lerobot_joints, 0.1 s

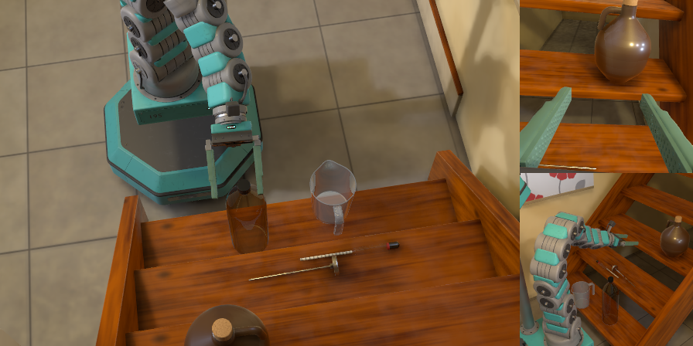R joints -34 -4 4 37 -119 15 -45, 557 132 361, 95 -5 -32, -6 -100 0, 80. Torso joints 187. Camera 1263 126 1812, -45 3 -89, 14 99 -3
{"j1.pos": -34.3, "j2.pos": -3.8, "j3.pos": 3.7, "j4.pos": 36.6, "j5.pos": -119.0, "j6.pos": 15.4, "j7.pos": -45.5, "grip.pos": 100, "t1.pos": 187.4}

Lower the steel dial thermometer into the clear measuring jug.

{"j1.pos": -34.3, "j2.pos": -3.8, "j3.pos": 3.7, "j4.pos": 36.6, "j5.pos": -119.0, "j6.pos": 15.4, "j7.pos": -45.4, "grip.pos": 100, "t1.pos": 187.4}
